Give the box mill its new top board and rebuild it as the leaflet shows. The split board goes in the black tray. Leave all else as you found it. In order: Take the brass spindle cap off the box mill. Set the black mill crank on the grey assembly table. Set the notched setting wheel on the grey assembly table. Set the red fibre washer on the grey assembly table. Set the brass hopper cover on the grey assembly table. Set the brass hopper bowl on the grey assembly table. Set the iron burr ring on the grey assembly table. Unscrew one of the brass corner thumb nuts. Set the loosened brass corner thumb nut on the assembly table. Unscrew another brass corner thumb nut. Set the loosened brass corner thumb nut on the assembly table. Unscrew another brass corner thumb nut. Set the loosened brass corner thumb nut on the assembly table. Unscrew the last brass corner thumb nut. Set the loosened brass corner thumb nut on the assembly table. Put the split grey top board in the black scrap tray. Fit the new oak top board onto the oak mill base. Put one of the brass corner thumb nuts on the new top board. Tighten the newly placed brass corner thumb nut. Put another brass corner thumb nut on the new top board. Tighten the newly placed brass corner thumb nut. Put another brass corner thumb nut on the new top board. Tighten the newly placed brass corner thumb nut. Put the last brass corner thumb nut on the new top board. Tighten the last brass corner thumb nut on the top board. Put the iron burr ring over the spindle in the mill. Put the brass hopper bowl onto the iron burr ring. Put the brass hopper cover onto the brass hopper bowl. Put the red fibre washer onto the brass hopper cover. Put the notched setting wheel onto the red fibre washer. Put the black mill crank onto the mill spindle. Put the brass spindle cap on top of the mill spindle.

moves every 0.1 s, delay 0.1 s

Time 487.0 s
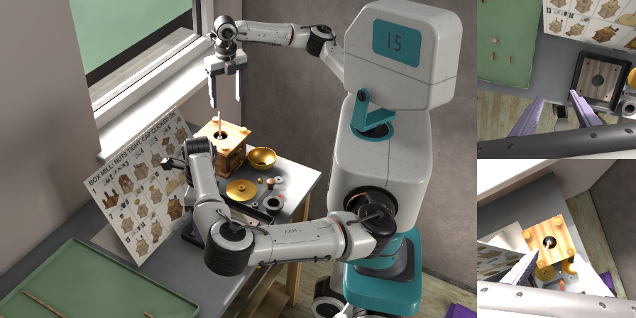C540 R497748607500600501586500551080e569695618 L482760481500600500519500598061e501690408

R525530458499462499500
R525530458499462500500
R524529457499462500500
R524529458499462499500e503507502
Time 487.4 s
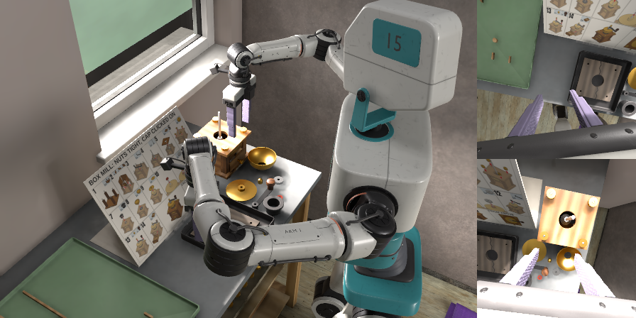C540 R508761588499600501544499590080e575700621 L482760481500600500519500598061e501690408

R524529458499462499500
R525529458499462499500
R525529458499462499500
R525529458499462500500
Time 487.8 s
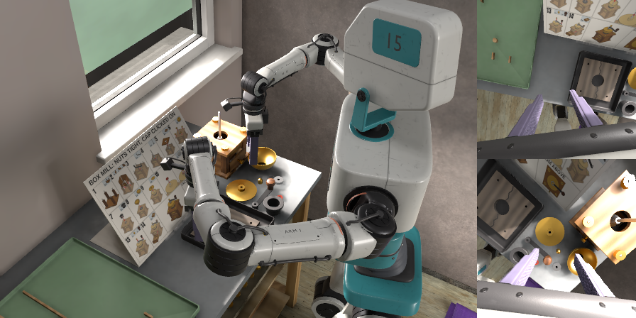C540 R519774570500600501487499599080e574704621 L482760481500600500519500598061e501690408

R524528458499462500500
R524528459500462500500e478511488
R523527460500464500500e475509486
R519522466499470500500
